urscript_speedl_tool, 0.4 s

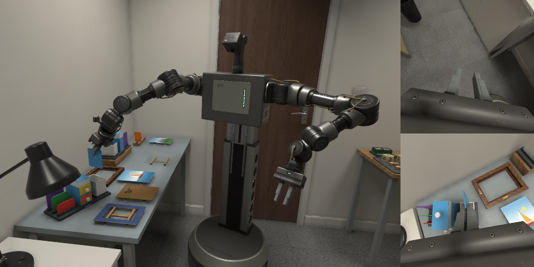R -487 428 1129, -53 82 21, 37 0 93, 2. L 329 512 878, -39 82 -42, -73 0 69, 26. Base. Camera 1397, 1 28 96, 100 -3 0

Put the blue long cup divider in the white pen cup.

speedl(in_tool([-0.050, -0.037, 0.062, -0.17, -0.01, 0.26]), a=5) # right
rq_move(255) # right
speedl(in_tool([0.000, 0.000, 0.000, 0.00, 0.00, 0.00]), a=5) # left
rq_move(194) # left
set_base([0.000, 0.000, 0.000])
